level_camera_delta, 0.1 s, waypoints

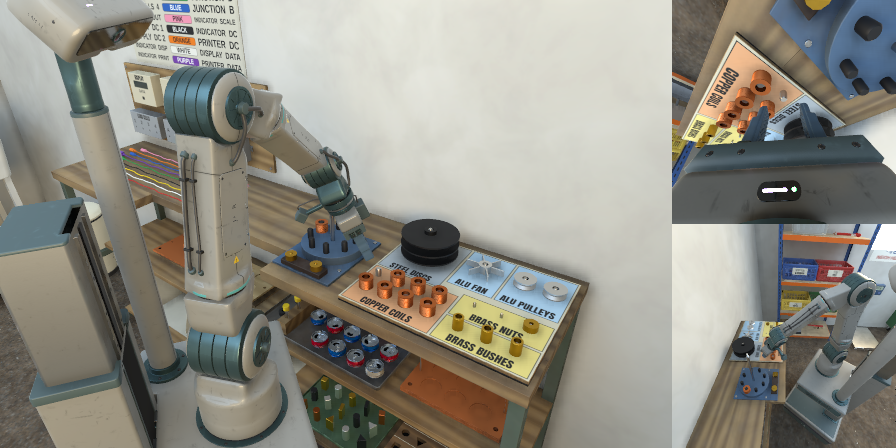R 43 578 909, 40 92 6, -17 1 99, 45. Base. Camera 668, -2 49 87, 100 4 0

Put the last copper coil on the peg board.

R440492539501497496499 B500500500
